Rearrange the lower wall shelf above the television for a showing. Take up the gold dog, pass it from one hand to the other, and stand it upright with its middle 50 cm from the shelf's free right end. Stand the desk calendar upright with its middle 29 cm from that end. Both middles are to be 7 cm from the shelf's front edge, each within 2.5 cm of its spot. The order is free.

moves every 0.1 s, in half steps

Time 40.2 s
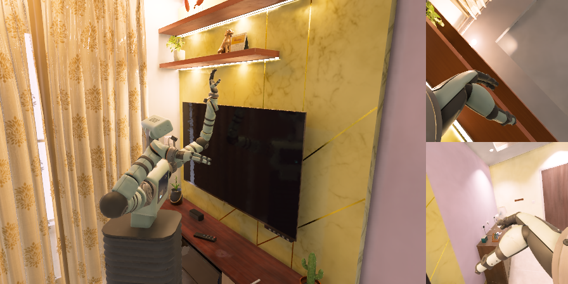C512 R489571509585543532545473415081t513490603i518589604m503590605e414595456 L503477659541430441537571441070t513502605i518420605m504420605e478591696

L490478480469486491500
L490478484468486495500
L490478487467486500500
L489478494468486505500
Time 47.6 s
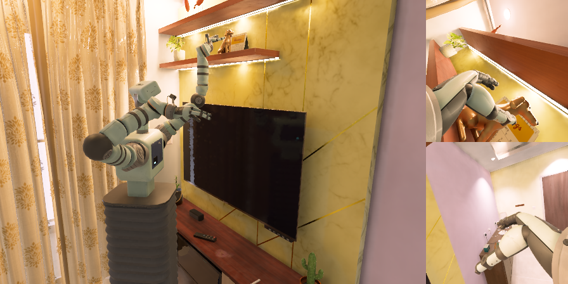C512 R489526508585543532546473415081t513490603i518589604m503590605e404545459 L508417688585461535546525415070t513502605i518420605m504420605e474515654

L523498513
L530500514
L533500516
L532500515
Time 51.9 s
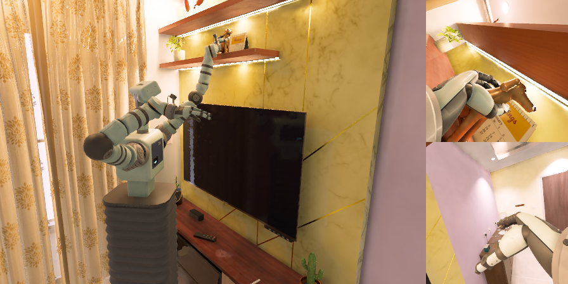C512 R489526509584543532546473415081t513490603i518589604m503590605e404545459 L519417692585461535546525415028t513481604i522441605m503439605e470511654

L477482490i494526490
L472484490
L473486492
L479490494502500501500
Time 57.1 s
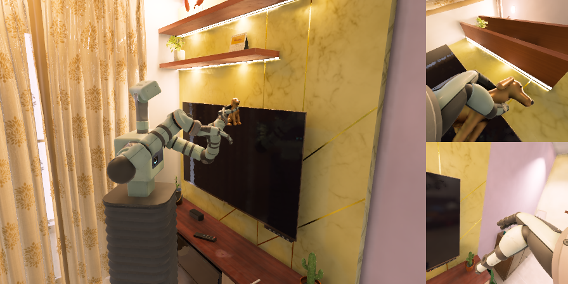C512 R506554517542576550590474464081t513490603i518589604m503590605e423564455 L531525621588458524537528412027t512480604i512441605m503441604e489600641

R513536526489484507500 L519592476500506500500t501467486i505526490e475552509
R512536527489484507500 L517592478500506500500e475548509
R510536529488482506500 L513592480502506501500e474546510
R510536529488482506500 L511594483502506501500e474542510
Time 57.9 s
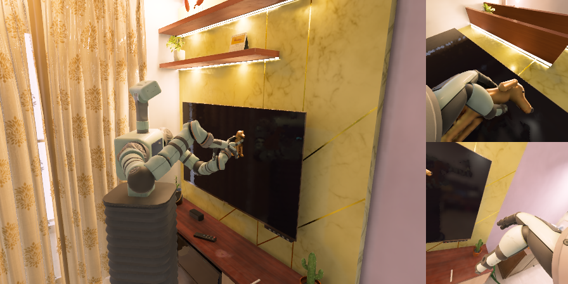C512 R512572529521588543598480493081t513490603i518589604m503590605e437574460 L537569611590458514528529409026t511480604i512442605m503442605e477620645

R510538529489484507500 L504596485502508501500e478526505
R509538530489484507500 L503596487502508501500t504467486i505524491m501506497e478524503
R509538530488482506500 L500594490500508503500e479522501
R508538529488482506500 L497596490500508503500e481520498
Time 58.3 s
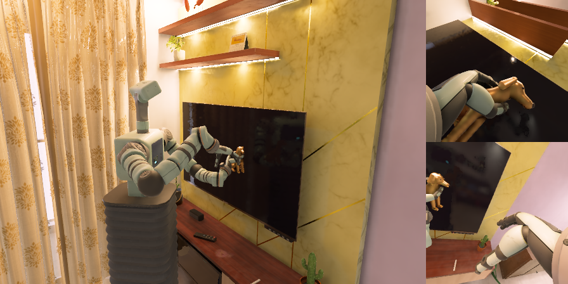C512 R515582534511592537599485508081t513490603i518589604m503590605e445578463 L538591608591458509523530407025t512479603i520441605m504441605e471626646

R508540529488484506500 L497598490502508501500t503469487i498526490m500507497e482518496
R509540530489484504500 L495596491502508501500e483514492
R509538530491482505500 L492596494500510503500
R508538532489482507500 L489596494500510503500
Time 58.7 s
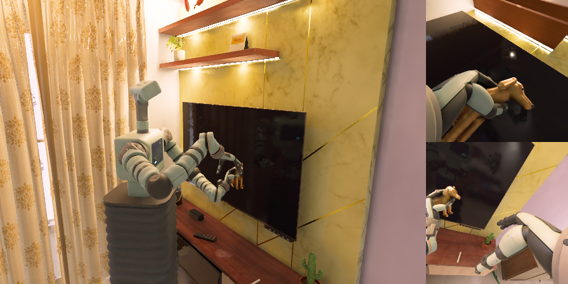C512 R517592540502595531597491522081t513490603i518589604m503590605e451583468 L537614605591459502516531406025t511479603i516441605m504441605e467630644

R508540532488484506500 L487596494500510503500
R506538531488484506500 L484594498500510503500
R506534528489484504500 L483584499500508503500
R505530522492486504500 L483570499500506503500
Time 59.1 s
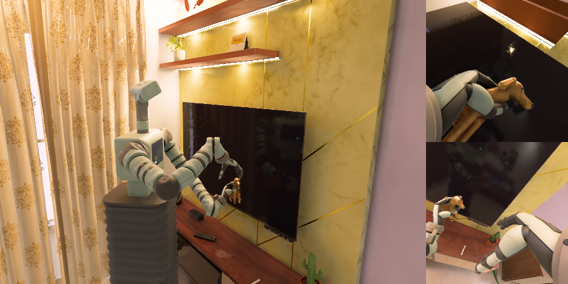C512 R519601546494597522594498535081t513490603i518589604m503590605e457586473 L534635604591459496509531405025t512479603i516441605m504441605e462633640

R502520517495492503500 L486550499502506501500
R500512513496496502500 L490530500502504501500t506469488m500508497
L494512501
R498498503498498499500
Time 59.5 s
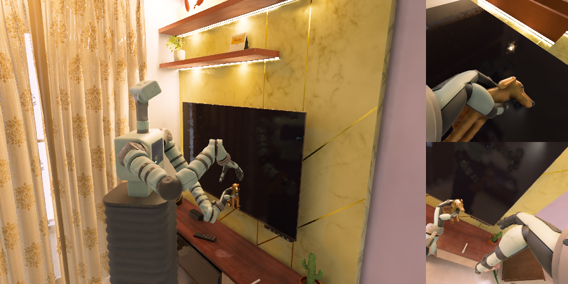C512 R519604548492598519593500538081t513490603i518589604m503590605e459587476 L533642603591460493507532405025t514479603i516441605m504442605e460634636

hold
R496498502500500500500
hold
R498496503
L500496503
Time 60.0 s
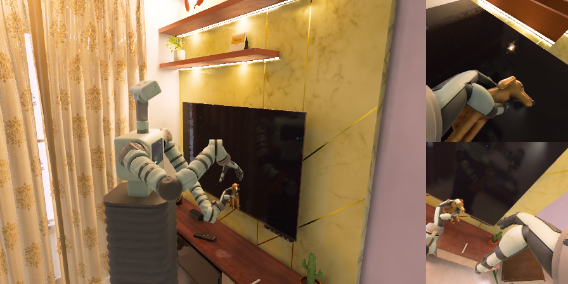C512 R519604548492598519592500538081t513490603i518589604m503590605e459587476 L533642603591460493507532405025t514479604i516441605m504442605e460634637

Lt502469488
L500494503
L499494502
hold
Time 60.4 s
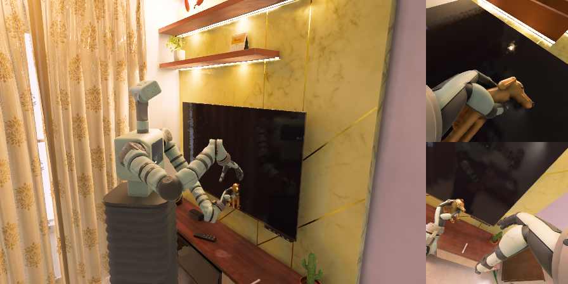C512 R520604548492598519592500538081t513490603i518589604m503590605e459587476 L533642603591460494507532405025t513479604i516441605m504442605e460634636

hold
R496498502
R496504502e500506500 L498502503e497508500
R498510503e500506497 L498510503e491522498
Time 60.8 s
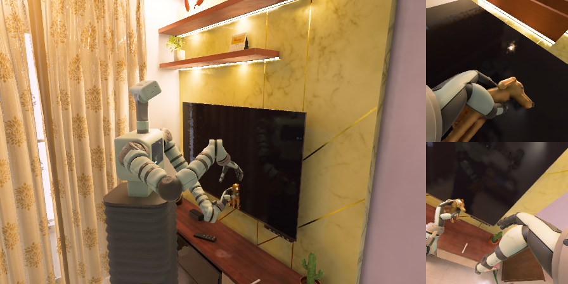C512 R519604548492598519592500538081t513490603i518589604m503590605e459588476 L533642604591460493507531405025t512479604i516441605m504442605e460634636

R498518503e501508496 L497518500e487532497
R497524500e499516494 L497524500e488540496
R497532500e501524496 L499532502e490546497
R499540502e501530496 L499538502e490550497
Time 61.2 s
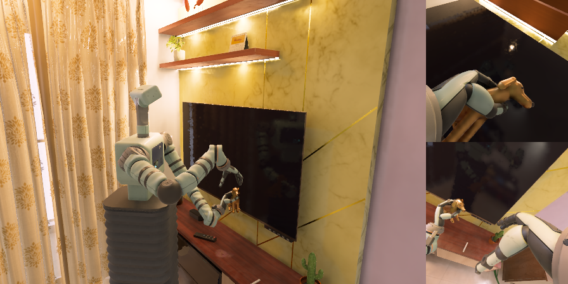C512 R519611548492598519592500538081t513490603i518589604m503590605e459591474 L533649603591460493507532405025t512479604i516441605m504442605e457643635

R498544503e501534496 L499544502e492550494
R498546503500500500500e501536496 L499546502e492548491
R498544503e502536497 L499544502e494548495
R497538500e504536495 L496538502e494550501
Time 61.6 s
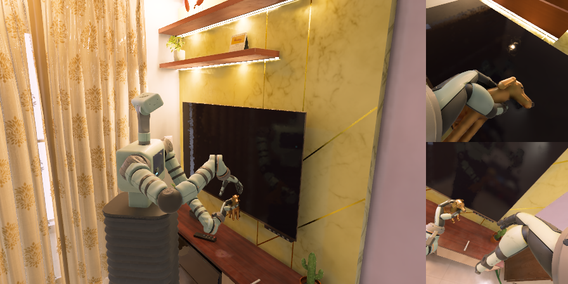C512 R520622548492598519592500538081t513490603i518589604m503590605e459599473 L533660603591460493507532405025t512479604i516441605m504442605e455654633

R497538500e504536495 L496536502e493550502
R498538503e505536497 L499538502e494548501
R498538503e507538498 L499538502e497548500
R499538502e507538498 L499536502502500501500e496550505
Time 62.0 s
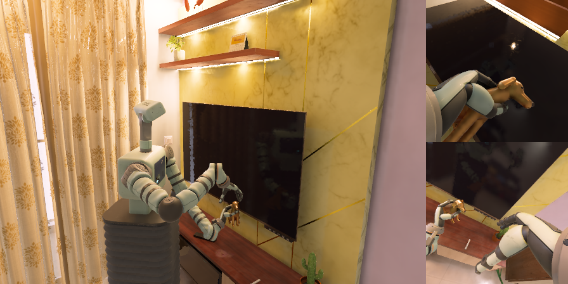C512 R520632548492598519593500538081t513490603i518589604m503590605e460608472 L533670603591460493507531405025t512479604i516441605m504442605e454665634

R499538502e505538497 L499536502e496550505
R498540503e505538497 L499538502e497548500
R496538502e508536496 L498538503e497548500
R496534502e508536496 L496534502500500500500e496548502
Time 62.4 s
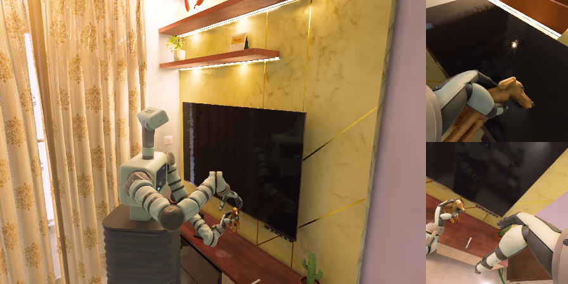C512 R520641548492598519592500538081t513490603i518589604m503590605e461616471 L533679603592461493507532405025t512479604i516441605m504442605e453677634

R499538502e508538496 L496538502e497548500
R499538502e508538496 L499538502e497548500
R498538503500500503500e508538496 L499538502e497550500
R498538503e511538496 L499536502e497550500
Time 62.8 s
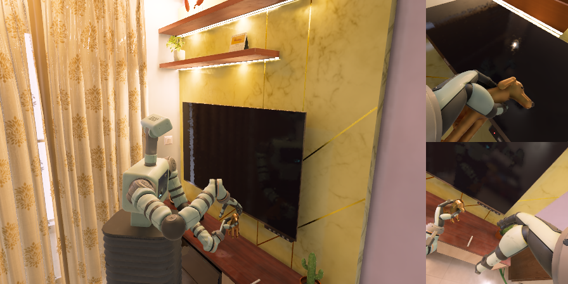C512 R520651548491598519592501538081t513490603i518589604m503590605e462624470 L533689603592461493507532405025t512479604i516441605m504442605e452688634

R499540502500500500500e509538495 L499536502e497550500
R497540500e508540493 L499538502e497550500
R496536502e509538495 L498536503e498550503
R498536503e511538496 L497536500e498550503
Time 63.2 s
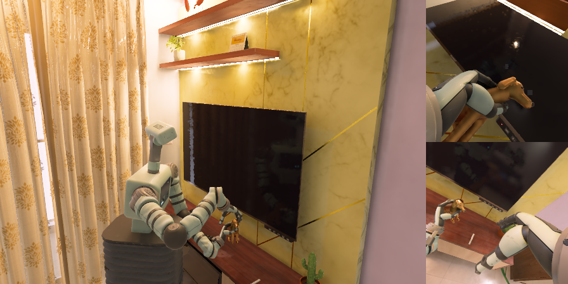C512 R520660548492598519593501538081t513490603i518589604m503590605e464632468 L533698603592461493507532405025t512479604i516441605m504442605e450699635

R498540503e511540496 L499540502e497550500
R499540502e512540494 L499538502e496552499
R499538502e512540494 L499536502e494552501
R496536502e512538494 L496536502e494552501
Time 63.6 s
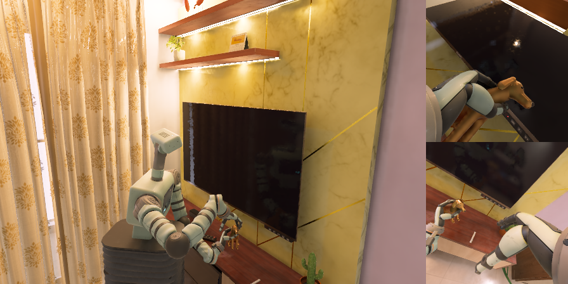C512 R520669548491598519593501538081t513490603i518589604m503590605e466641467 L533707603592461493507532405025t512479604i516441605m504442605e449711635

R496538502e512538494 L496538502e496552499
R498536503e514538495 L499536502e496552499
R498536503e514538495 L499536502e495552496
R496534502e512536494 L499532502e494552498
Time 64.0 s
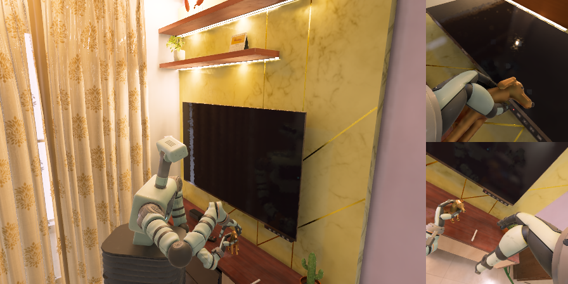C512 R520678548492598519593501538081t513490603i518589604m503590605e469649465 L533716603592461493507532405025t512479604i516441605m504442605e447723634

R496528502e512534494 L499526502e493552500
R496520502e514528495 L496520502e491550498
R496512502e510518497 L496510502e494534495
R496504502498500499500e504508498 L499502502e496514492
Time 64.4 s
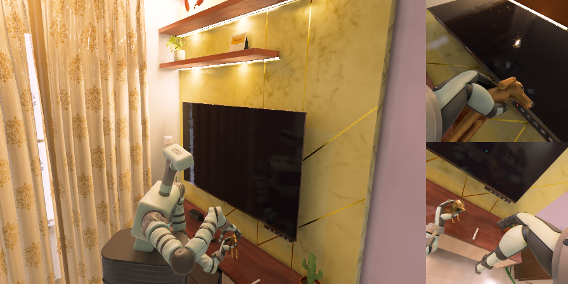C512 R519683548491598519593501538081t513490603i518589604m503590605e471654464 L533721603592461493507532405025t512479604i516441605m504442605e445733634

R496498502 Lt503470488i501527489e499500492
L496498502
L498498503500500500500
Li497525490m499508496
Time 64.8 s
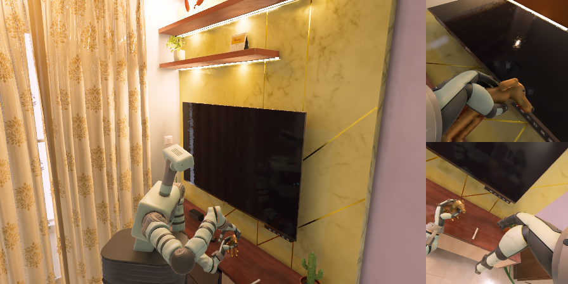C512 R519683548492598519593500538081t513490603i518589604m503590605e471654464 L533721604592460493507532405024t510479603i520442605m504441605e444733633

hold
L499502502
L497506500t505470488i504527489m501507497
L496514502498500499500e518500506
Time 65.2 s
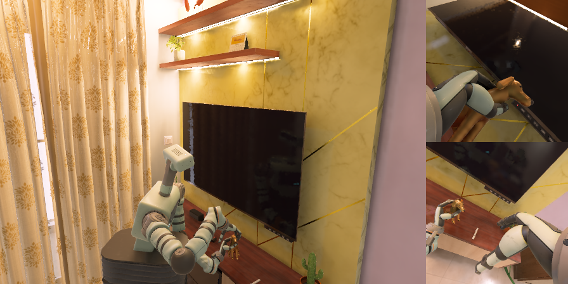C512 R519683548492598519593500538081t513490603i518589604m503590605e471654464 L533722604592460493507532405025t512479603i514442605m502442604e444733633

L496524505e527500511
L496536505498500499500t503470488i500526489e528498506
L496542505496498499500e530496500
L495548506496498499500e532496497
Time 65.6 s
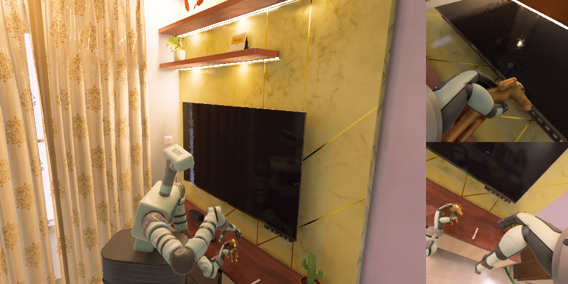C512 R519683548492598519593500538081t513490603i518589604m503590605e471654464 L532730604591459495508529405024t511479603i518442605m503442604e450733635

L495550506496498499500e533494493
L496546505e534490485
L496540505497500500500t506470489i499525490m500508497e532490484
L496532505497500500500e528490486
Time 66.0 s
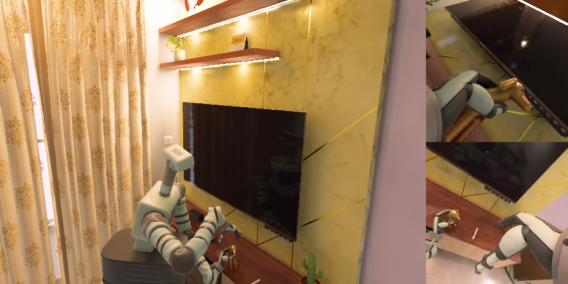C512 R519683548492598519593500538081t513490603i518589604m503590605e471654464 L531741605590458497509526404024t511479603i517442605m503442604e456731633

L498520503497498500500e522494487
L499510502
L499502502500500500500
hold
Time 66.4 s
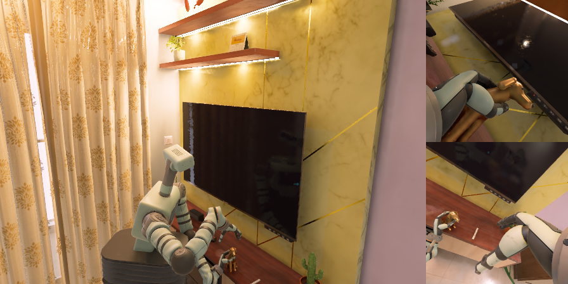C512 R519684548492598519593500538081t513490603i518589604m503590605e471654464 L531745606590457498510525404025t512479604i515442605m503442604e459730631

hold
hold
L499498502
L498502503499500502500
L496502502e513496500
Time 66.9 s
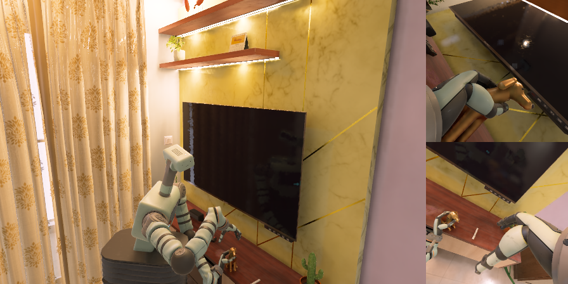C512 R519684548492598519593500538081t513490603i518589604m503590605e471654464 L531745606591458498510525404025t512479604i515442605m503442604e459730631

L497502500e517494498
L499504502e515494494
L499506502e513496492
L499496502e502498497
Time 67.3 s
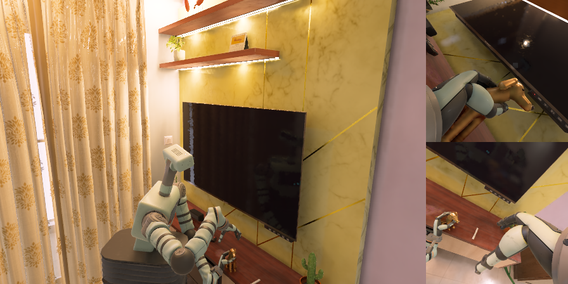C512 R519683548492598519593500538081t513490603i518589604m503590605e471654464 L531746605590457498510525404024t512479604i516442605m503442604e462729630

L499494504e497500500
Le501500498
hold
hold
hold
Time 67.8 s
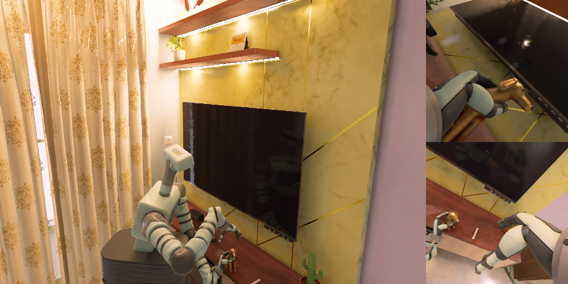C512 R519684548492598519593500538081t513490603i518589604m503590605e471654464 L531746606591458498510525404025t511479604i516442605m503442604e461730631

Lt505474491i501523491m500506498
Lt502489497i501510497m500503499
Lt500501500i500499500m500499500
Lt500501500
Lt500501500i499499500m500498500
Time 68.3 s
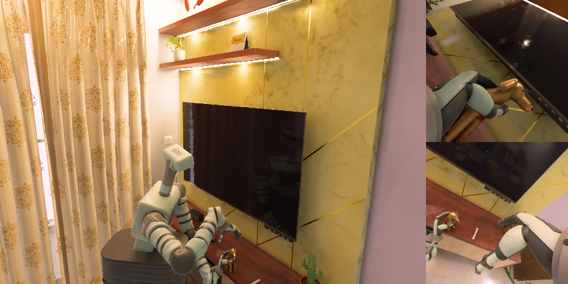C512 R519684548492598519593500538081t513490603i518589604m503590605e471654464 L531746606591458498510525404029t510482604i516440605m503440605e461730631

Lt500501500i499498500m500498500
Lt501504500i500496500m500496500
Lt502511500i501490500m500490500
Lt502515500i502486500m500485500
Lt501517500i501483500m500482500
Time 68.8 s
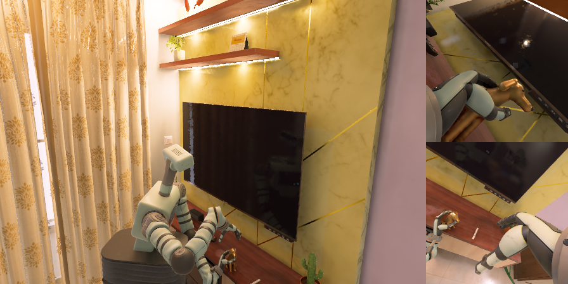C512 R519684548492598519593500538081t513490603i518589604m503590605e471654464 L531746606591458498510525404049t512491604i516430605m503430605e461730631

Lt501514500i501487500m500486500
Li501492500
hold
hold
hold
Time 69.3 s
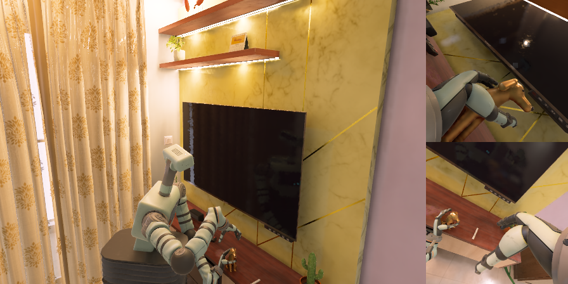C512 R519684548492598519593500538081t513490603i518589604m503590605e471654464 L531746606591458498510525404076t513505604i518416605m503416605e461730631

hold
Rt500503501i500497501m500496500 L492498501t500503500i500497500m501497500
Rt500509503i500494502 L483496502t500505499i500495499m501494500
Rt500502501i500499501m500498500 L475494503m500495500
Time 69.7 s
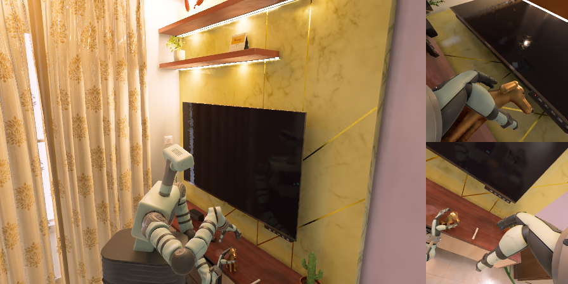C512 R519684548492598519593500538079t513494605i518585606m503586605e471654464 L529746606591458498510525404081t513508604i518412605m504412605e459730632

Rt500508502i500494501m500497500 L468490503m500497500e478510519
Rt500498500i500501500m500499500 L463474502e472512527
L464458501t500501500e467512533
L470440503e474510541
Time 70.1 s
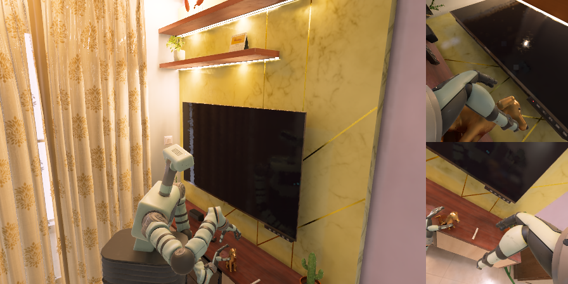C512 R519684548492598519593500538078t513494605i518584606m503585605e471654464 L521740606591459498509525404081t512511603i518413605m504411605e452733638

L478424503e481508541
L486412505500500497500e489504534
L496408505496500495500e499500527
L508406506495500494500e514498521
